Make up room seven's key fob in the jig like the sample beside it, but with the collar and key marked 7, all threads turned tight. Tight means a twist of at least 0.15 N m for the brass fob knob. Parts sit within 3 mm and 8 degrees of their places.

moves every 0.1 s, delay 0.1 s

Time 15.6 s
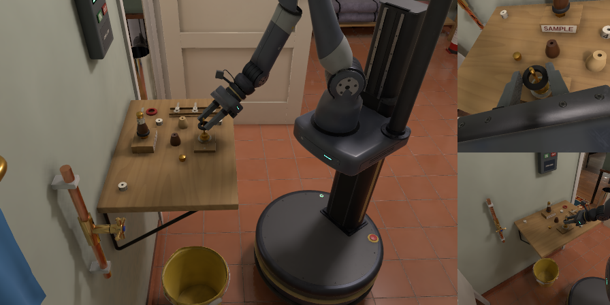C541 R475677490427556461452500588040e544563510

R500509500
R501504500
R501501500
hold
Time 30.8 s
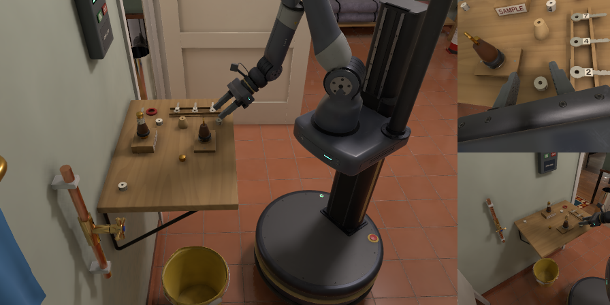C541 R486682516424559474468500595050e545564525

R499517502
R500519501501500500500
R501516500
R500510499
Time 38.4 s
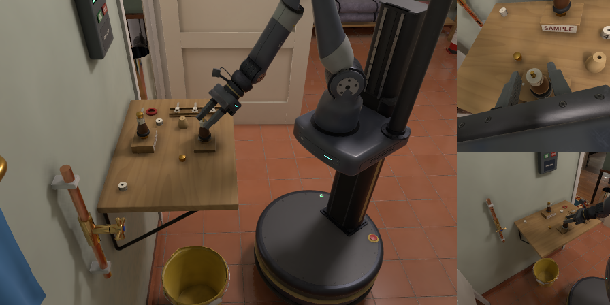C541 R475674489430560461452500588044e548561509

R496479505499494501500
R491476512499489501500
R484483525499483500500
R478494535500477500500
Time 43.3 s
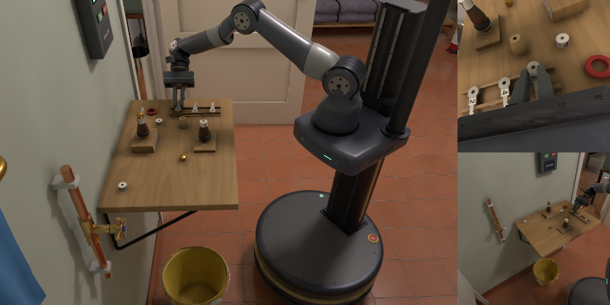C541 R452686532499556417400500501014e515607547

R533474459500498500500
R533475460500498500500
R529478463
R525482469
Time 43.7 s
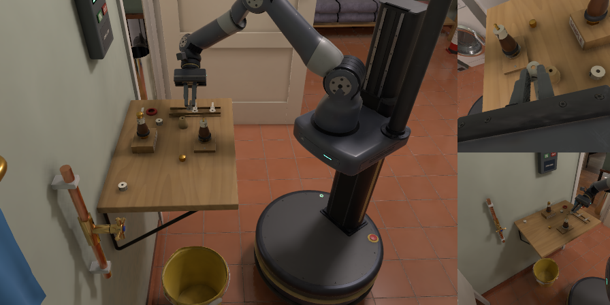C541 R465675515500556417400500499014e523586537

R521485474500499500500
R517488479
R513491483
R509494489
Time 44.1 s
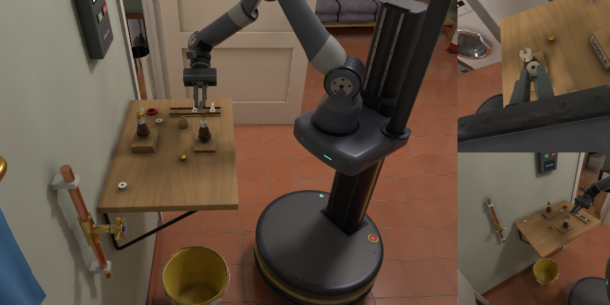C541 R474668503501556417400499498014e530576529

R506497494
R503499497
hold
hold
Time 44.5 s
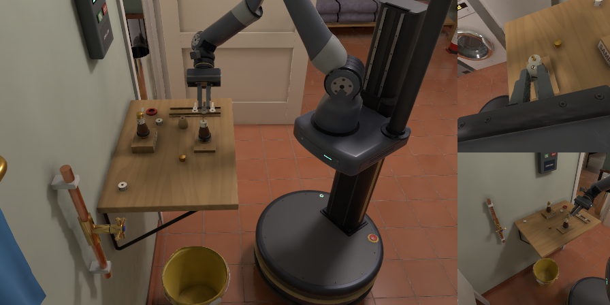C541 R477666500501556417400500498014e532574527

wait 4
R500500500
hold
hold
hold
R501500496
R501500491
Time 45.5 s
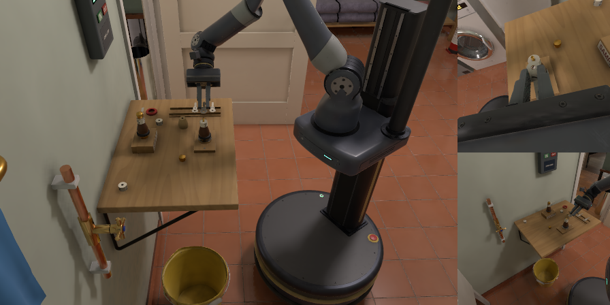C541 R476667500501556417400500498014e532574527

R501500487
R501500485
R500501488
R500501494
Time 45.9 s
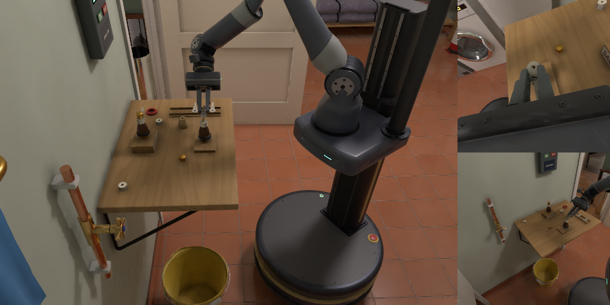C541 R476667494501556417400500498014e532573525

R501500498
R501500499
hold
hold
hold
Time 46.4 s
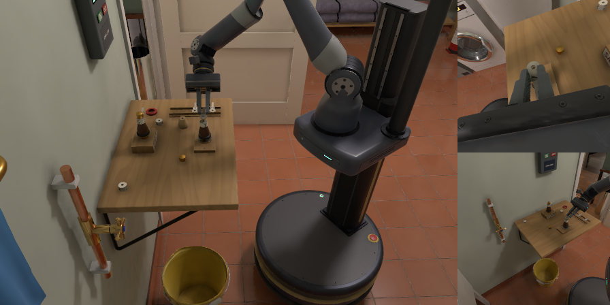C541 R476667493501556417400500498014e532573524

R501501500
R500503500
R500504500
R501504500
R501504500
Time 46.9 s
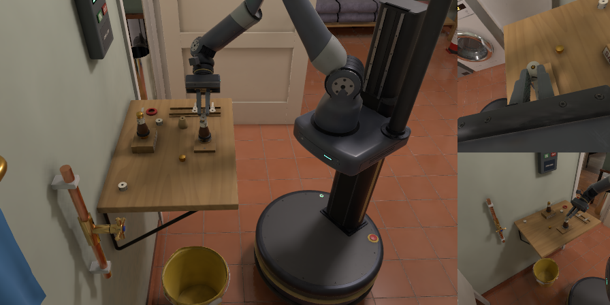C541 R476669493501556417400500498014e531574524

R501505500
R500505500
R500504500
hold
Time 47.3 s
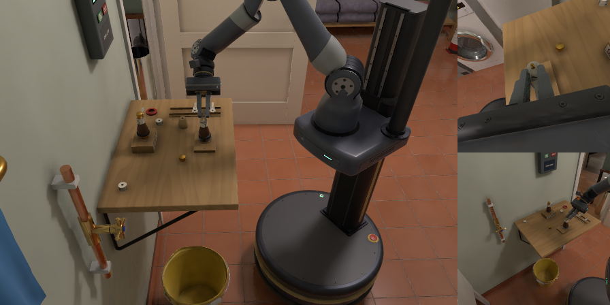C541 R476671493501556417400500498014e530575525

R501499500
hold
hold
hold
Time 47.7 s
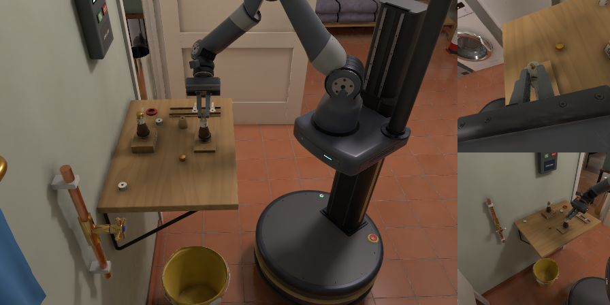C541 R476671493501556417400500498014e530575525

hold
hold
R501500500500500500525
hold
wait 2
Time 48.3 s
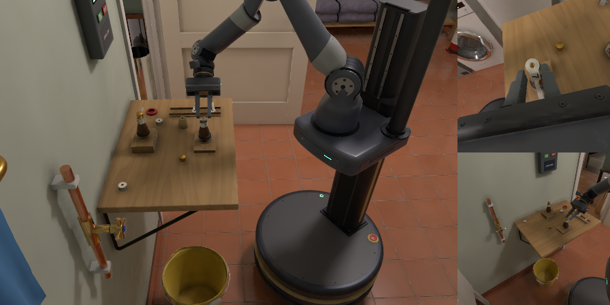C541 R476671493501556417400500498030e530575525

hold
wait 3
R500494500500499500500
R500487499501498501500
R499479496504492504500
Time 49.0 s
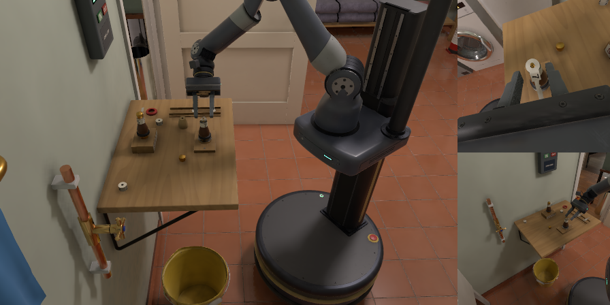C541 R476670493502556417400500498039e530575525

R498476491508485508509
R494480484512480511500
R491487478513477513500
R489494477514475513500
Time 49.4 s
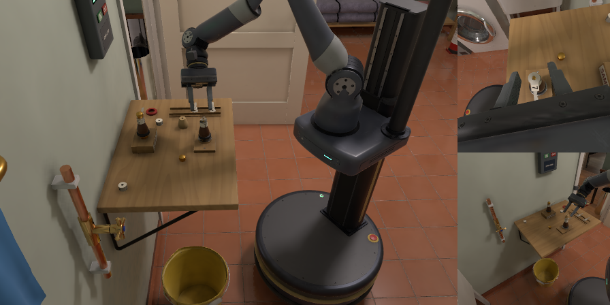C541 R475661490511566426403491477048e534571518

R489499478514475513500
R489502479514475513500
R488504481514475514500
R488506481513476514500
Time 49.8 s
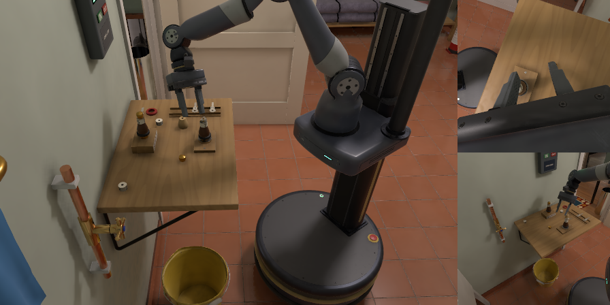C541 R470660480521583448422482440048e532571508

R488509482513476514500
R489513484514476513500
R489517485514476513500
R491520488512479512500
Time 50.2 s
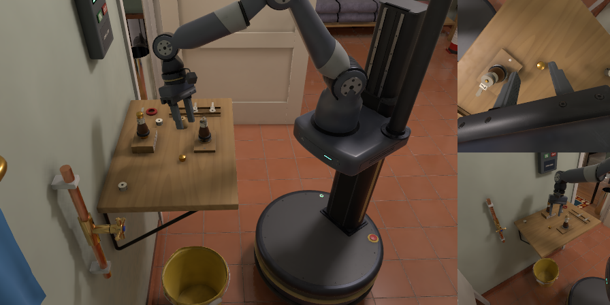C541 R464665472517595474454485412048e530573498

R493521492510481510500
R495522496509484509500
R497522499507487508500
R499520500505490506500
